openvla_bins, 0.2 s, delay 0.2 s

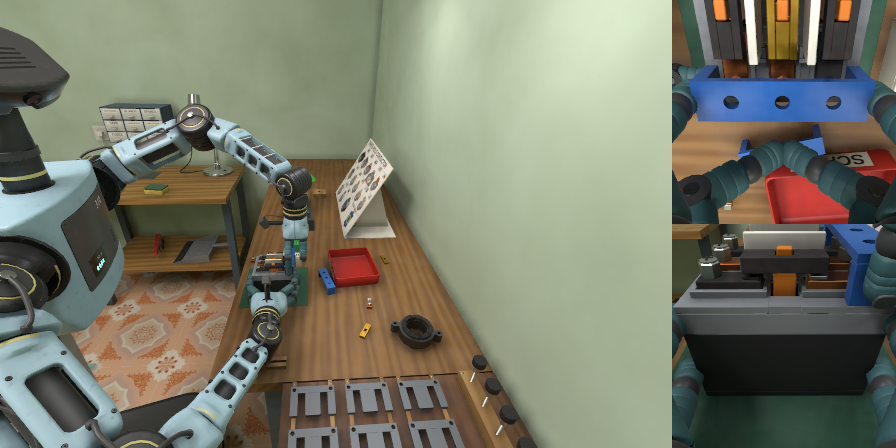R -166 160 822, -8 -36 93, 100 -2 8, 105, tips 19 -60 131, 19 61 132, -19 60 132, -19 -59 132. L -107 95 843, -3 88 48, -7 -48 87, 83, tips 19 48 131, 19 -50 131, -19 -5 122, -19 5 122. Base. Camera 582, 3 -88 -48

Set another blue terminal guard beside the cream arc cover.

128 128 128 128 128 128 205 128 128 128 128 128 128 128 128 128 128 128 128 128 123 125 128 128 128 155 128 128 128 128 128 128 128 128 128 128 128 128 128 128 128
